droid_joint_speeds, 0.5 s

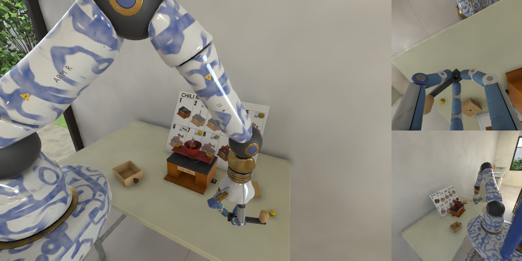R joints 50 42 0 103 0 34 -90, 362 -360 74, 0 -1 -100, 76 65 0, 20, tips 0 -19 145, 15 8 144, -15 9 145. Torso joints 585. Base. Camera 7 -428 530, 77 43 -47, 50 -86 3

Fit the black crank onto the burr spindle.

[-0.45, -0.36, -0.07, 0.16, 0.04, 0.15, 0.59, 0.96, 0.000, 0.000, 0.000, 0.000, 0.000, 0.000, 0.000, 0.000, 0.000, 0.000, 0.000, 0.000, 0.000]
